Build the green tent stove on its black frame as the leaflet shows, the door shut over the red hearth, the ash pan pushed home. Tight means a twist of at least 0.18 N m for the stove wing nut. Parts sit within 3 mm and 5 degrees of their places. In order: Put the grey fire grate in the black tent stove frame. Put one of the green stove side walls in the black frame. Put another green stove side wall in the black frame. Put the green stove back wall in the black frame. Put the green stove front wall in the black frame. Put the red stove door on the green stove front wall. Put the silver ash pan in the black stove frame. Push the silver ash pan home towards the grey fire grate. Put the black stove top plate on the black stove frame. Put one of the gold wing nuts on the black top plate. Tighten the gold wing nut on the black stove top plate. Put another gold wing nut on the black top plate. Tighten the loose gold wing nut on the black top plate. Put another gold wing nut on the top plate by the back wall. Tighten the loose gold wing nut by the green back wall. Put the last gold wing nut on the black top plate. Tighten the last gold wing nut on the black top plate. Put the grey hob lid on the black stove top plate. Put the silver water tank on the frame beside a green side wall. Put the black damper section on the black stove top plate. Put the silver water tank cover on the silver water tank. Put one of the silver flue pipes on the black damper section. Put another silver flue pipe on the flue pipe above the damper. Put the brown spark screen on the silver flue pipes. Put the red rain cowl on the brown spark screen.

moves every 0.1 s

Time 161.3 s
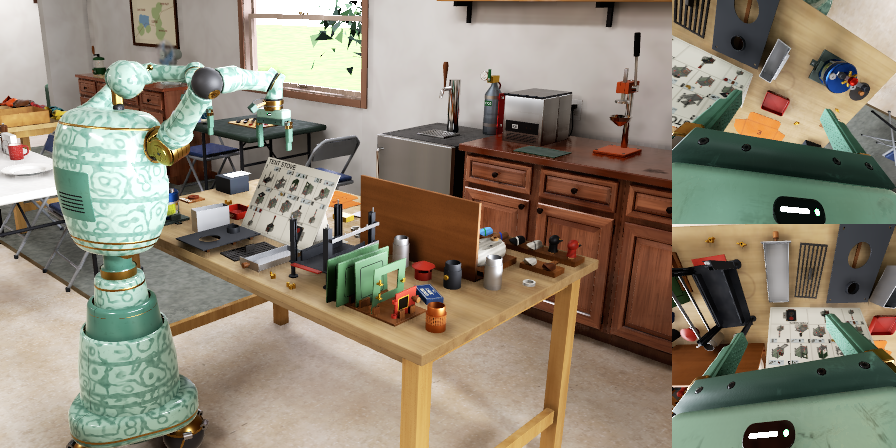C517 R448614833500600500417500556110e404552775 L369615914499600500417500556110e301565938

hold
R500500499
R500503497501500501500
R501509493502501502500e505512489
R503516489504501504500e509521483 L499499499
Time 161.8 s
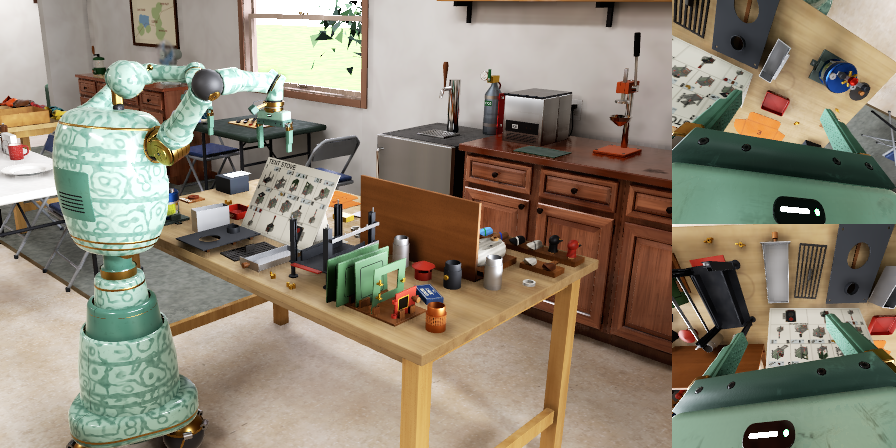C517 R448616832498600502418498557110e405554773 L369615914499600500417500556110e301565938

R503523486505500506500e512529479
R501531488505499507500e516537478
R498538494506497508500e520545479
R495544502506494509500e523552484
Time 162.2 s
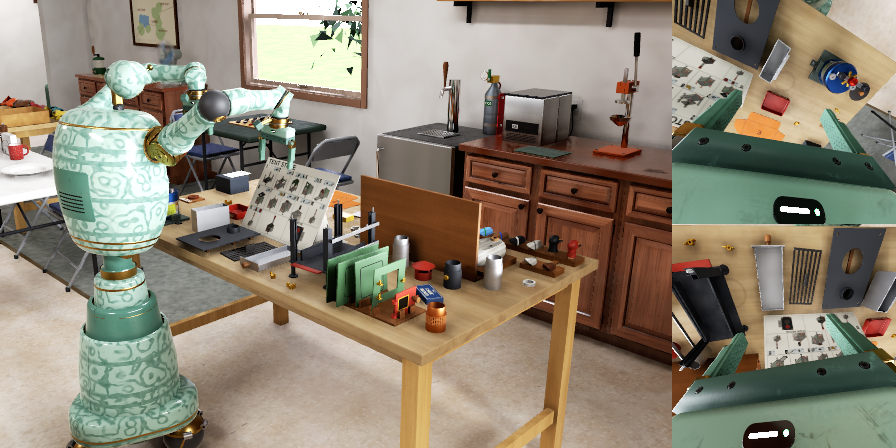C517 R448628828488599510418484555110e411570764 L369615914499600500417500556110e300565938

R491547512506491509500e526556492
R486549524506487508500e529560502
R481546536505483506500e532559515
R477540546504479504500e533555526
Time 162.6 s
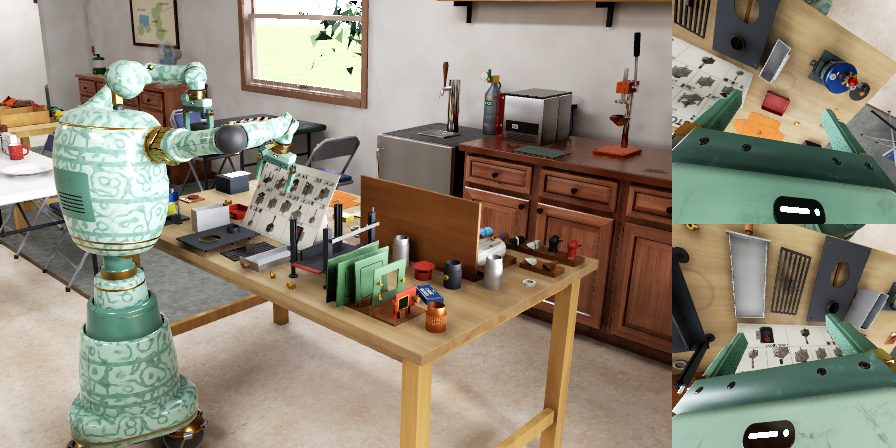C517 R443649837474595515412470537110e423595764 L369615914499600500417500556110e300565938

R474532552503477501500e532545538
R472524554502475498500e530536547
R471517555502474494500e527525554
R474508552502474491500e521513554
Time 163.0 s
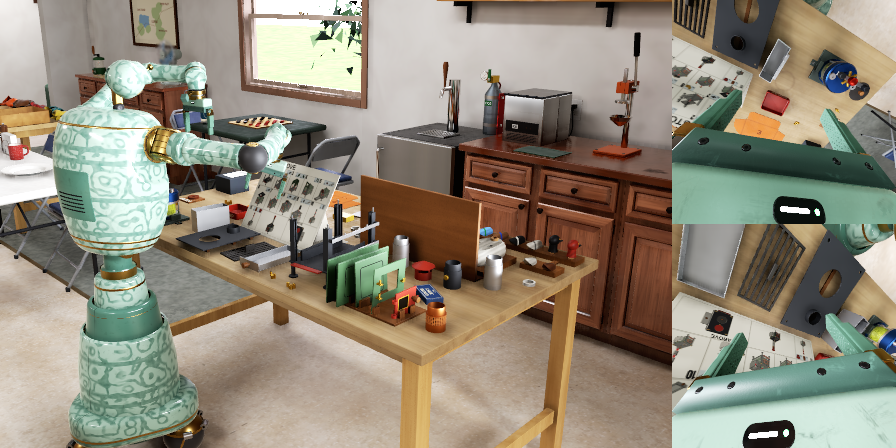C517 R432660860472596508404472502110e436611784 L369615914499600500417500556110e300565938

R476501546501476489500e517502554
R478498540500478487500e512496551
R483496534500481487500e508491545
R487494526500484488500e504489536
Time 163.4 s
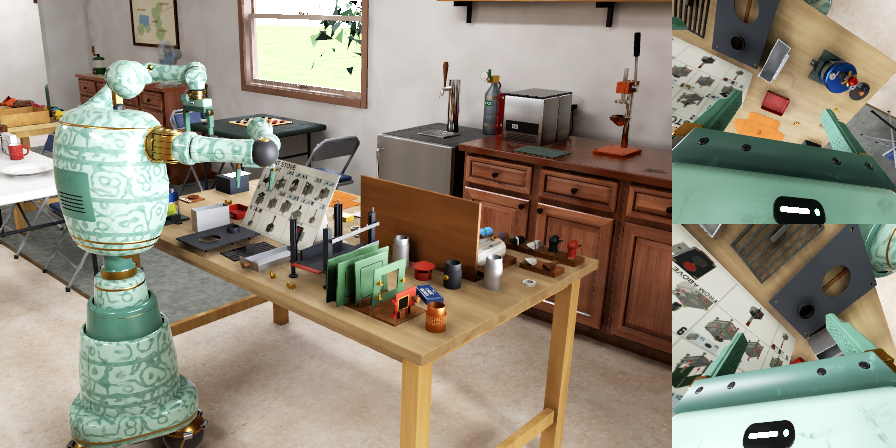C517 R423660878489599501405489470110e442610805 L369615914499600500417500556110e301565938

R491495519500488490500e502490528
R494495513500492493500e501491518
R497497507500496496500
hold
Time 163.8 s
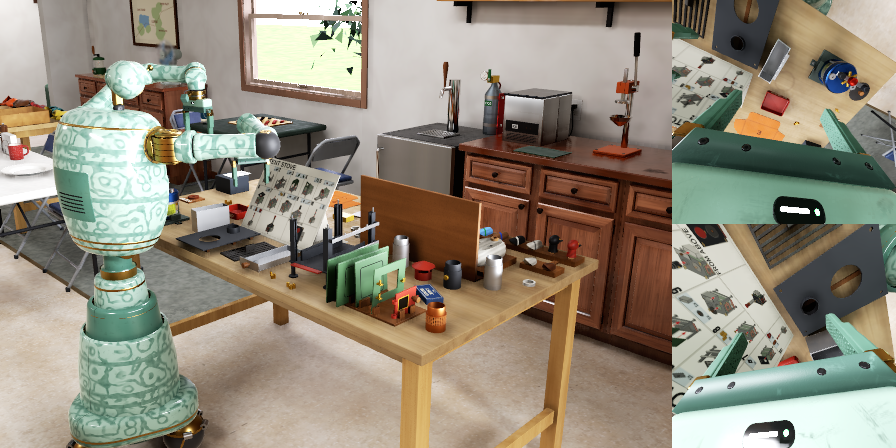C517 R420658884500600500410500457110e443606814 L369615914499600500417500556110e301565938

hold
R499500499
hold
hold
R499499499
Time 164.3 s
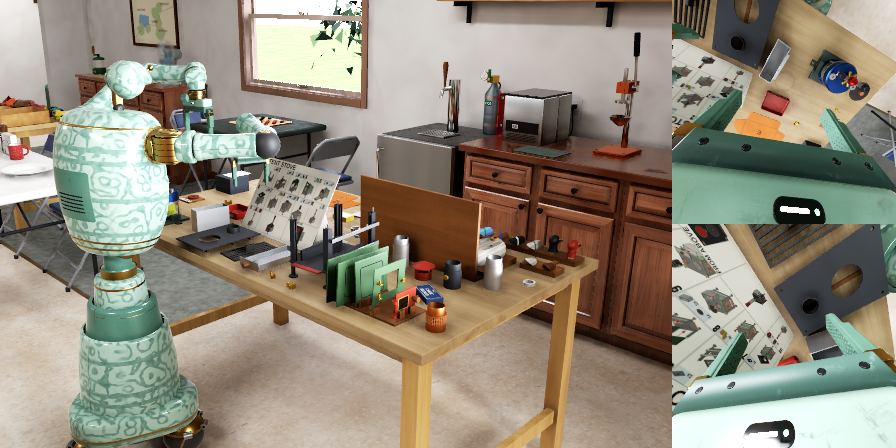C517 R420658884500600500410500457110e443606815 L369615914499600500417500556110e300565938

hold
hold
R499500500500499500460
R499500500500499500460
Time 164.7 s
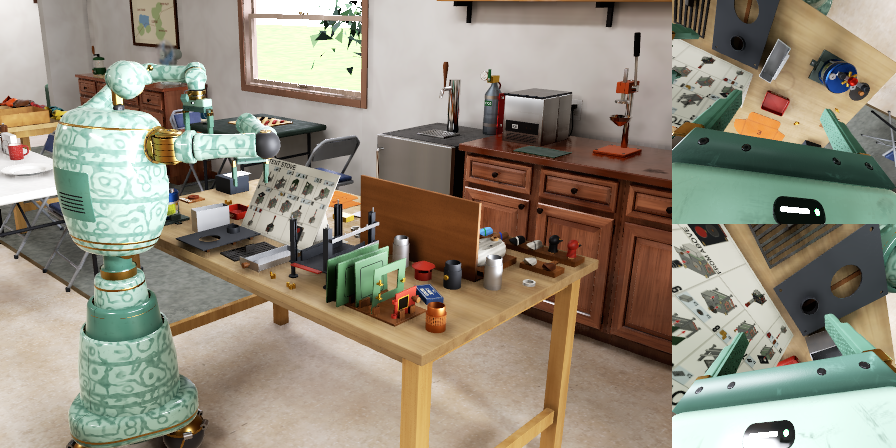C517 R420658884500600500410500457092e443606814 L369615914499600500417500556110e301565938

R499500500500500500460
R500499500500500500460
hold
hold
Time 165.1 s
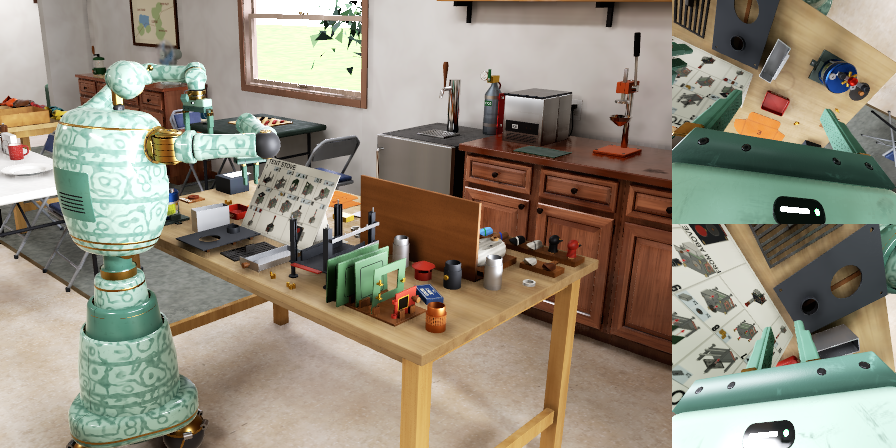C517 R420658884500600500410500456030e443606815 L369615914499600500417500556110e301565938

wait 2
R499499499 L500498500
R499493499e499493498 L499493499e499492497
R499484499501500500500e498485497 L499484499e497482495
R499477499e497478498 L499477498e497475493
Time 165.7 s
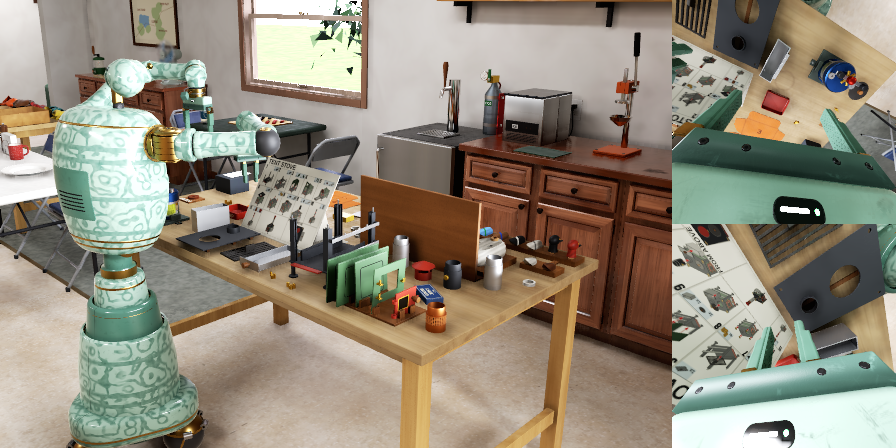C517 R420654884500600500410500456030e442603814 L369612914499600500417500556110e300561936

R499476499e496476499 L499476499e498475493
R500478500e497477500 L500479500e498477494
R500485500e497483500 L500486501e499483496
R500494500 L500494501
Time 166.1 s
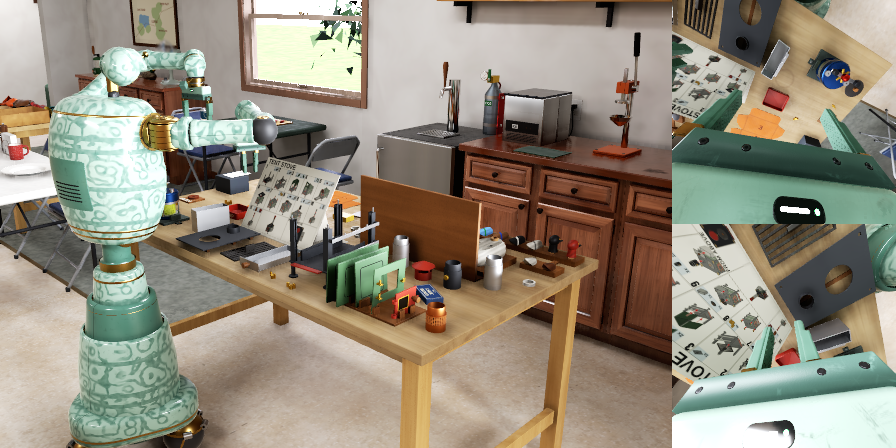C517 R420646884500600500410500457030e441594813 L369603914499600500417500556110e299552934

R500499500
hold
hold
hold
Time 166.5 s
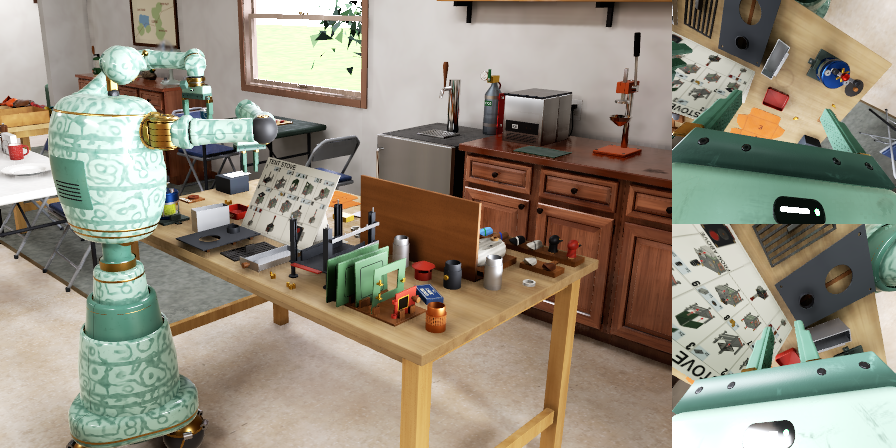C517 R420646884500600500410500456030e441594814 L369603914499600499417500556110e299552934

hold
B499498500
B497495501
B494492502
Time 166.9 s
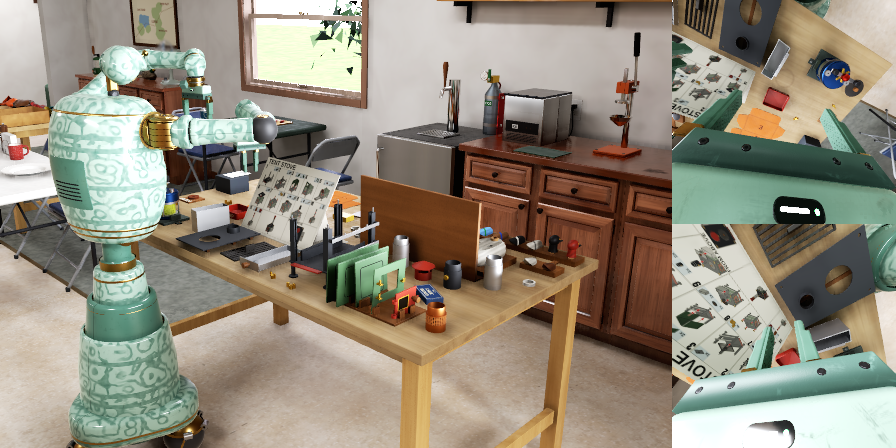C517 R420646883500600500410500456030e441594813 L370603914499600499417500556110e300552933

B492488502
B490485503
B488482504
B486479504
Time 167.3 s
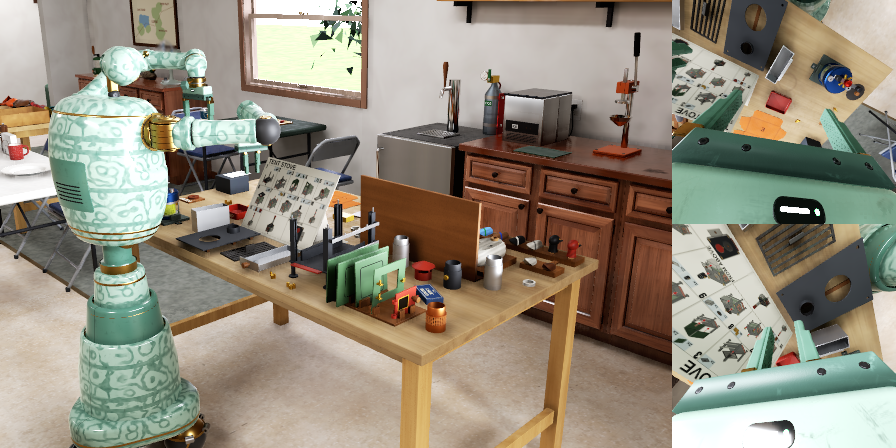C517 R422646877500600500410500456030e444594807 L372603907499600499417500556110e301552926

B484475505
B482472505
B480470506
B479468506
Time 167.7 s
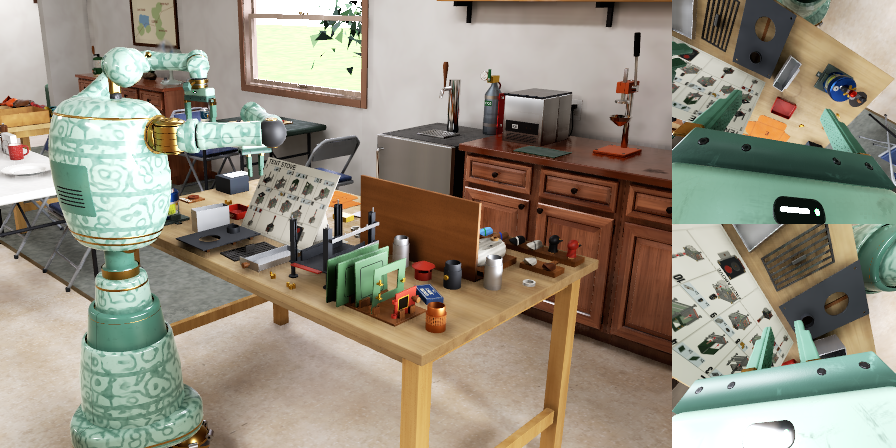C517 R427646866500600500411500454030e450594796 L376603896499600499416500554110e305552913

L500499499 B478466507
B476464507
B475462508
B474461508
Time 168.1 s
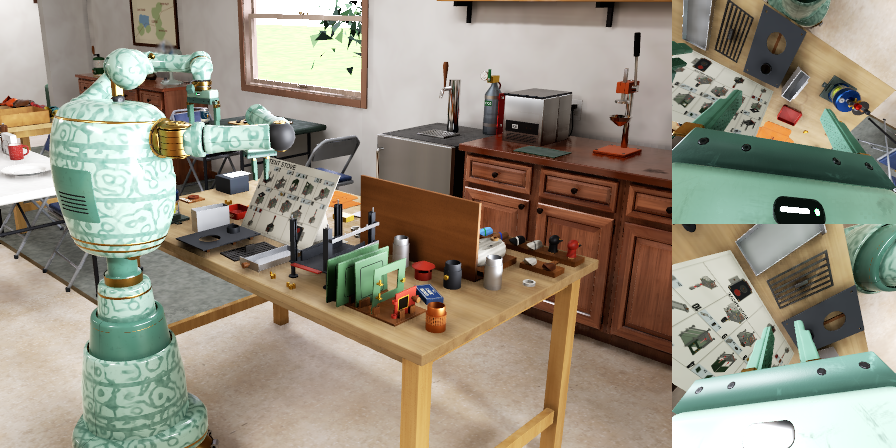C517 R433646852500600500412500452030e457594783 L381603881499600499415500553110e311552896

B474460508
B473459508
B473459508
B472458508
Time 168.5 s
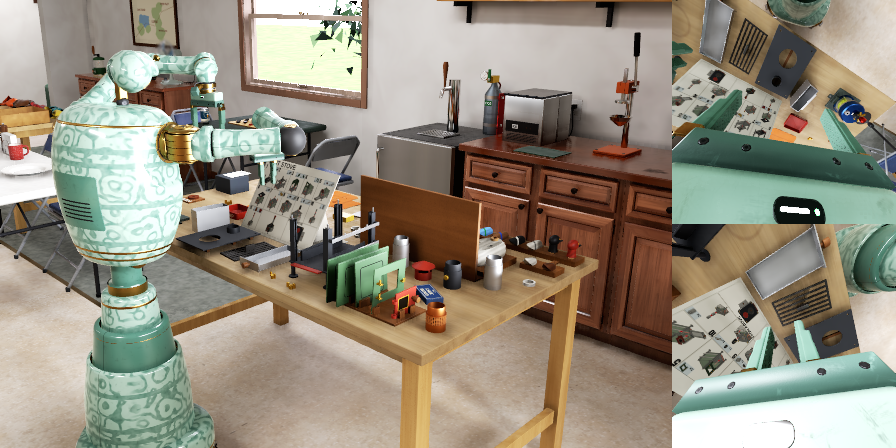C517 R441646836500600500413500450030e466594767 L388603863499600499414500551110e317552877

B473458508
B473458508
B474460507
B474461507
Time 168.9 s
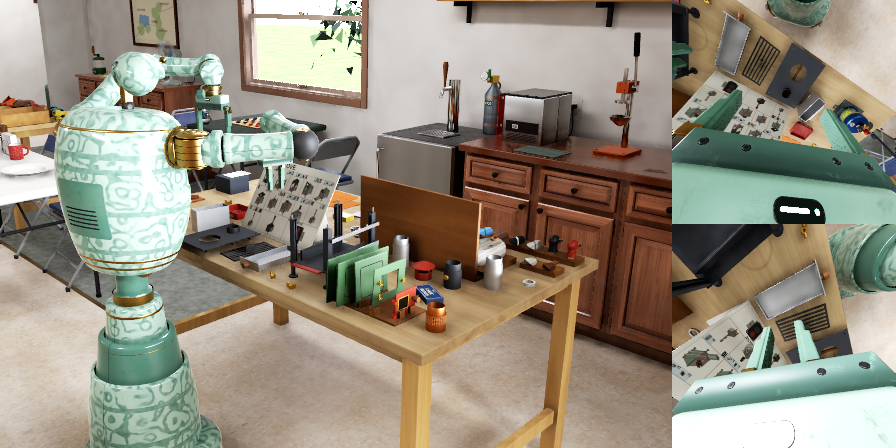C517 R449646820500600500414500448030e476594752 L396603845499600499413500549110e324552858

B475463508
B476464507
B478465507
B479468506
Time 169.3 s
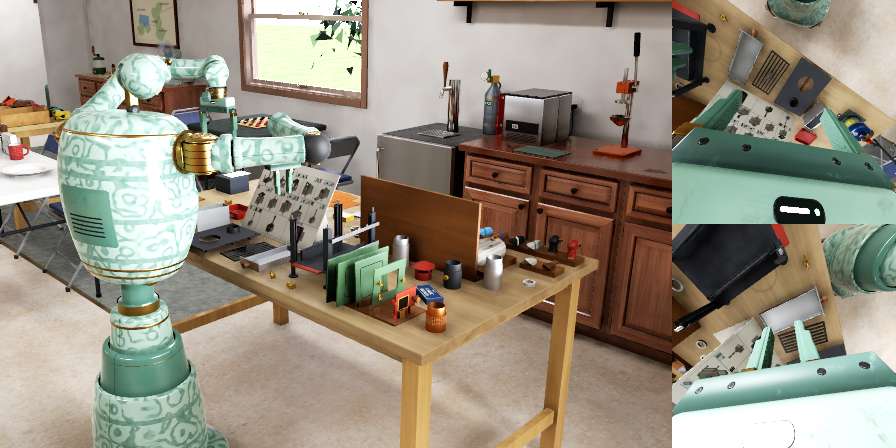C517 R456645805500600501416500446030e485594738 L403603830499600500412500547110e331552841

B481471506
B482473505
B484475505
B485478504
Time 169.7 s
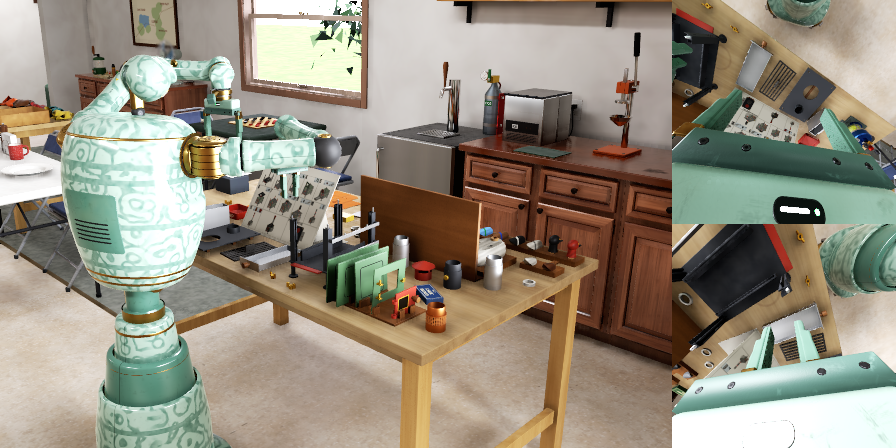C517 R462645795500600500416500445030e492594728 L408603819499600499411500545110e336552829

B488482504
B490485503
B492488502
B495492501
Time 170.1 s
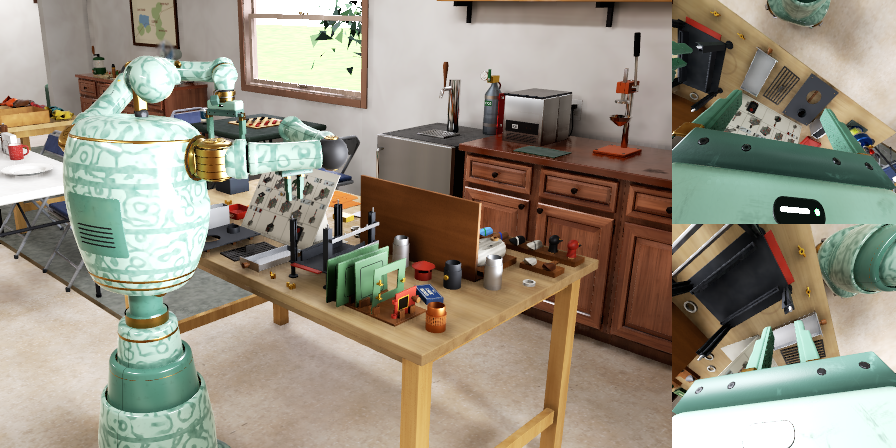C517 R465645789500600501417500444030e496594722 L411603812499600499410500544110e339552821

B497496501
hold
hold
hold
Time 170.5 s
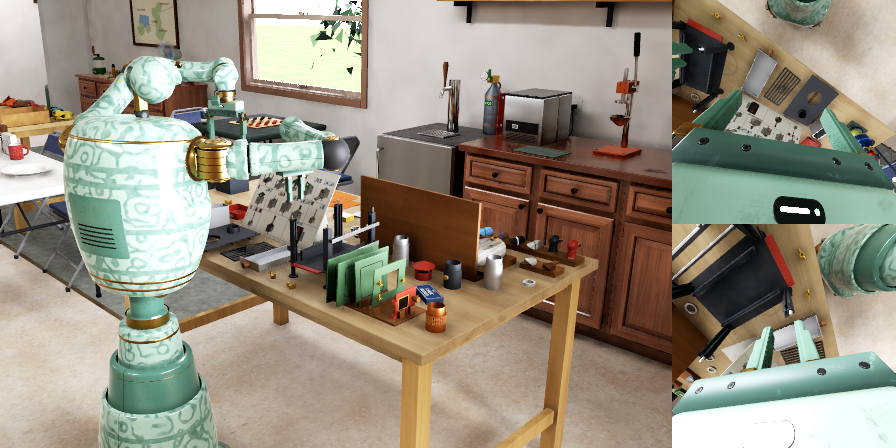C517 R466645788500600500417500444030e496594721 L412603811499600499410500544110e339552820

hold
R496504505500504500500
R490510512500509500500
R482518522500517500500
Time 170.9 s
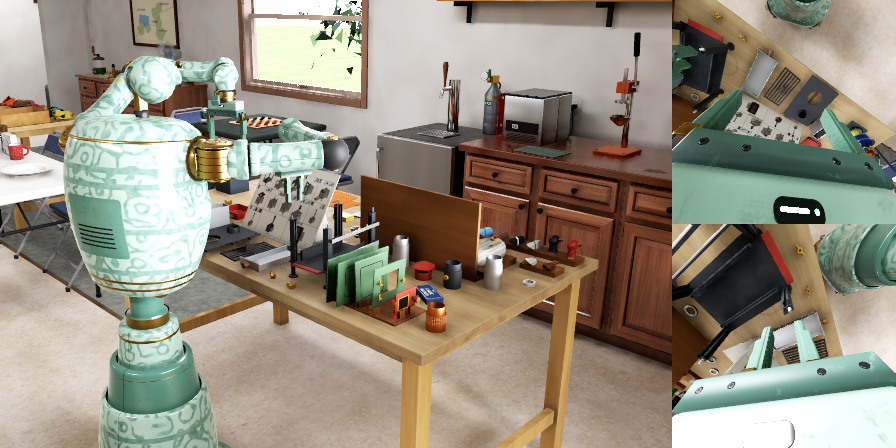C517 R464648790500600500414500449030e496594724 L412603811499600500410500544110e339552820

R476525530500523500500
R471531536500528500500
R468534540500531499500
R466535542501532499500
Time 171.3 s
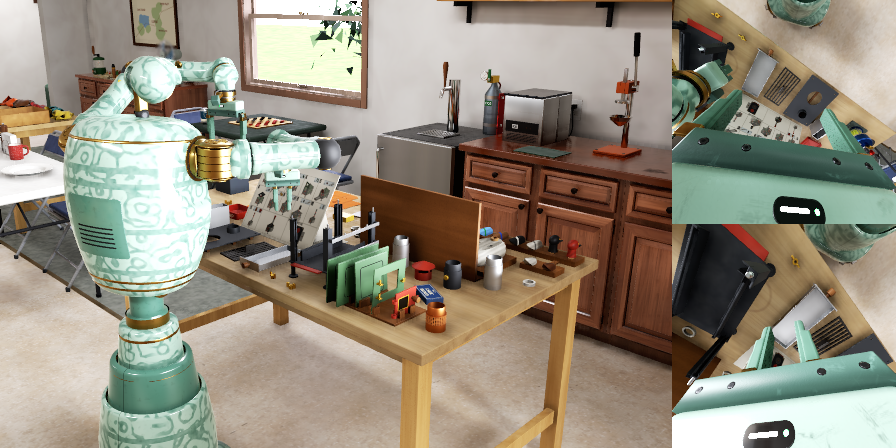C517 R452660805500600499401500486030e489598743 L412603811499600500410500544110e339552820

R466535542501533500500
R467535542501533500500
R467535542501532500500
R466536543501533500500
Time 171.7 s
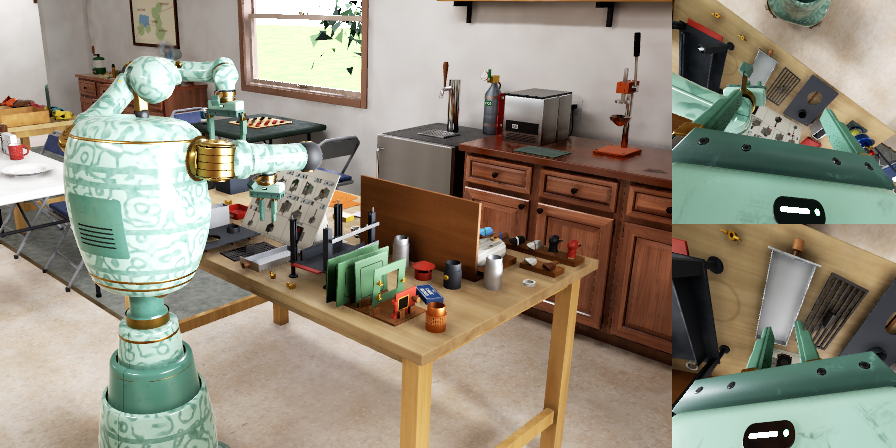C517 R438675823500600499406500533030e475605762 L412603811499600500410500544110e339552820

R467535542501532499500
R469532539502530499500
R472529534502527500500
R479522525501520500500
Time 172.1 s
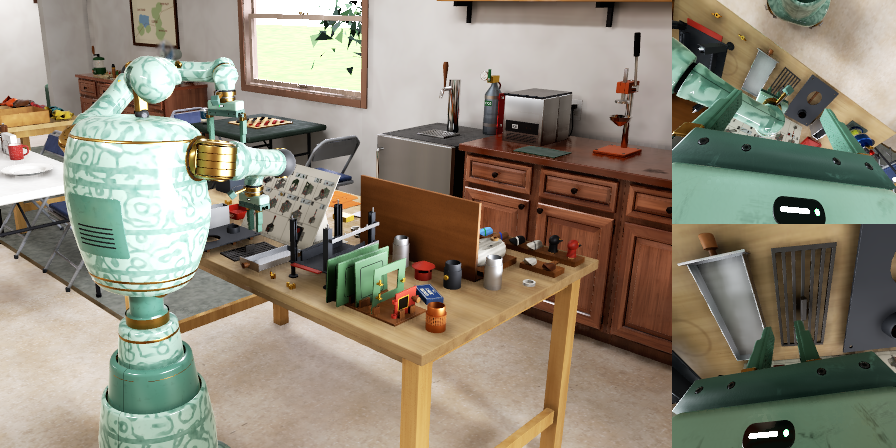C517 R425689839500600499429501570030e454614776 L412603811499600499410500544110e339552820

R487513516501513500500
R494506509
hold
hold
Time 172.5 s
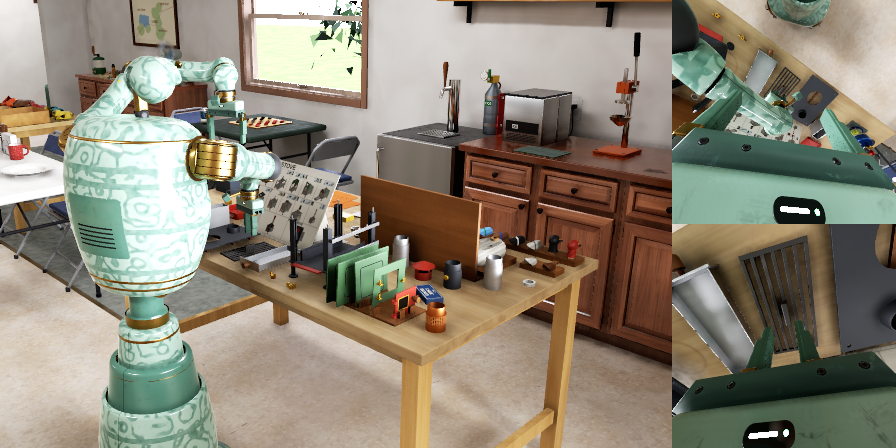C517 R422693844500600499437500578030e446616779 L412603811499600499410500544110e339552820

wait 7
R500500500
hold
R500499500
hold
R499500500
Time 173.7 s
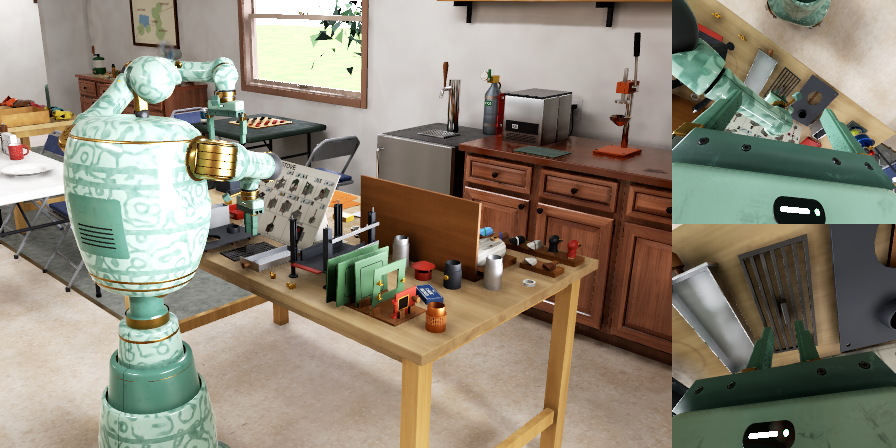C517 R422693844500600500437500578030e446616779 L412603811499600499410500544110e339552820

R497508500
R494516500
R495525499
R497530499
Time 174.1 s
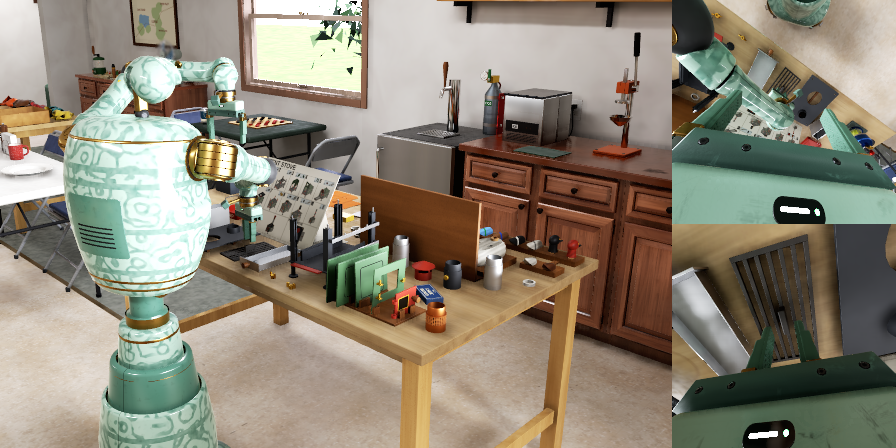C517 R420701844500600499437500578030e442620779 L412603811499600499410500544110e339552820

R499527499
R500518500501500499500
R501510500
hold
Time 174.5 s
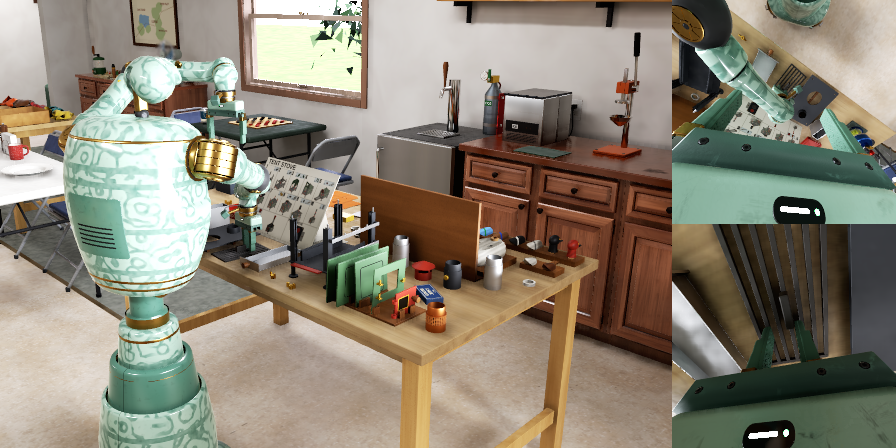C517 R420708844500600500437500578030e436625779 L412603811499600499410500544110e339552820

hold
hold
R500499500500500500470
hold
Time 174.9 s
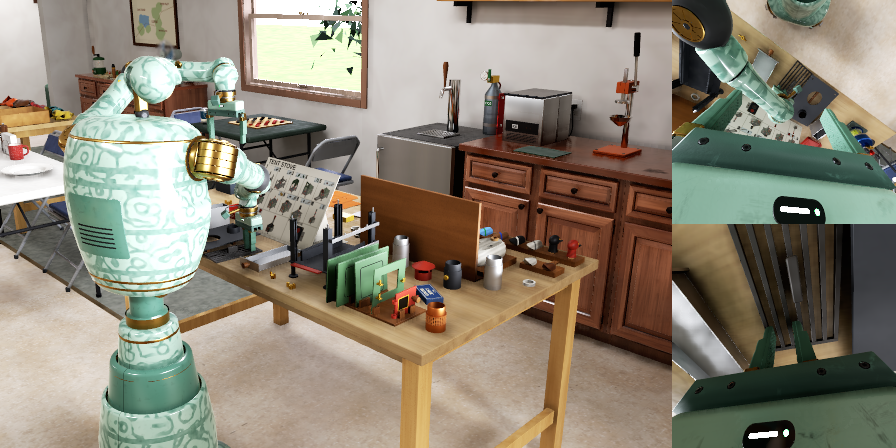C517 R420708844500600500437500578009e436625779 L412603811499600499410500544110e339552820

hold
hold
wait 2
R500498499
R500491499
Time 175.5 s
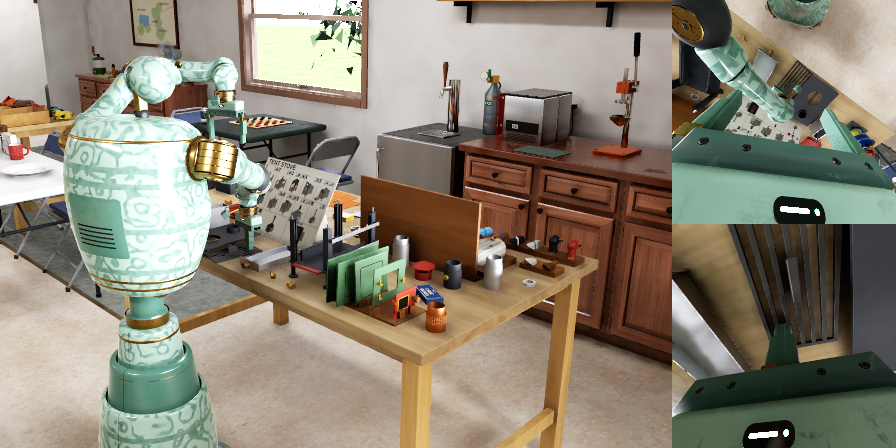C517 R420707844500600500437500578000e437625779 L412603811499600499410500544110e339552820

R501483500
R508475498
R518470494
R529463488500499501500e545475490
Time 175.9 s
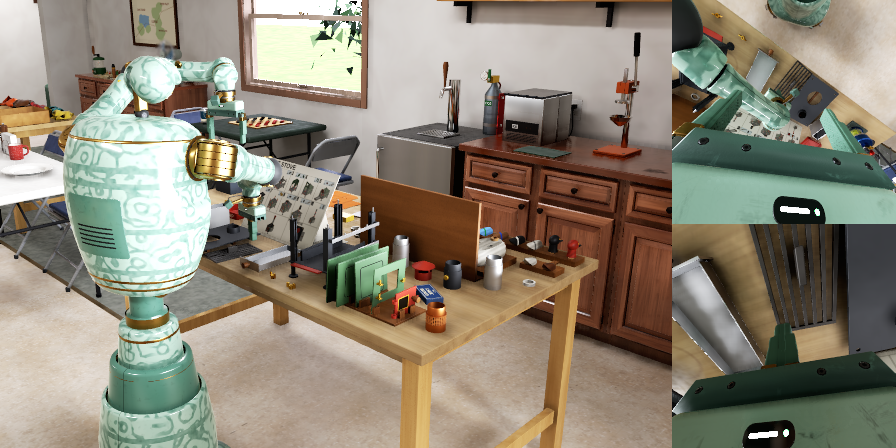C517 R425697843500600501437500578000e446620777 L412603811499600499410500544110e339552820

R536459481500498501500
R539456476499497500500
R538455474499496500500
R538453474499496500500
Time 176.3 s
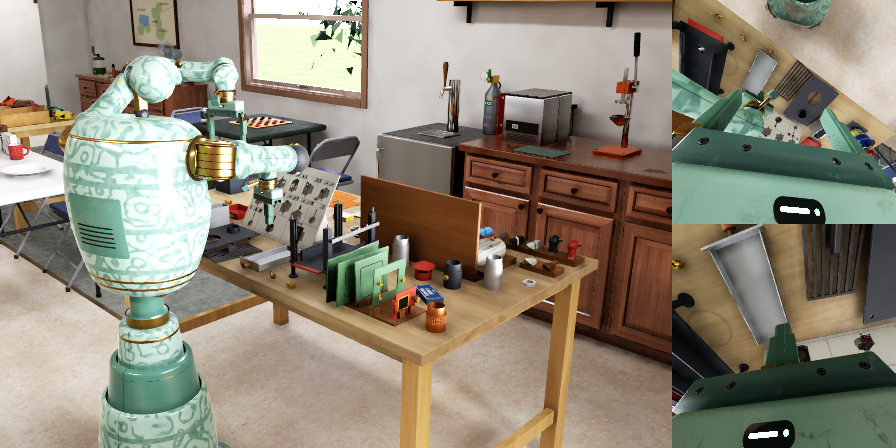C517 R441678833500600501433500575000e467608769 L412603811499600499410500544110e339551820

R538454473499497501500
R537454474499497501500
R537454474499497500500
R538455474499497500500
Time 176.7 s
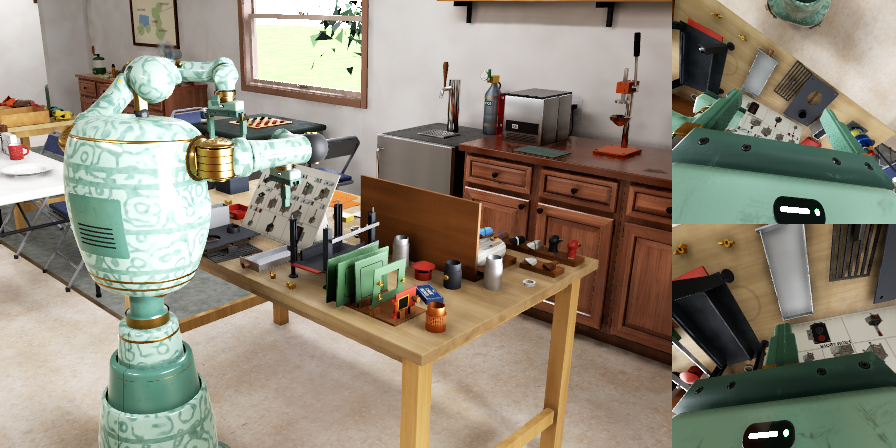C517 R457659822500600501430499572000e482597755 L412603811499600499410500544110e339551820

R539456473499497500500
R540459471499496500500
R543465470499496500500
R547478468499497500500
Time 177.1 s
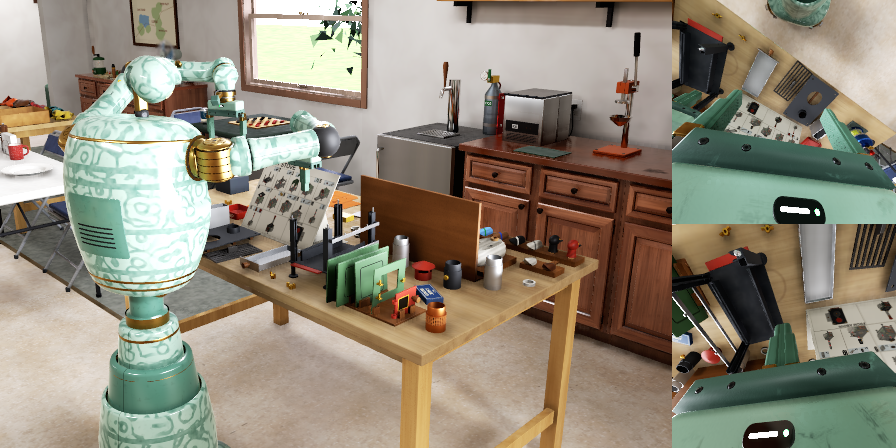C517 R475643810500600501427500568000e490589740 L412603811499600499410500544110e339551820

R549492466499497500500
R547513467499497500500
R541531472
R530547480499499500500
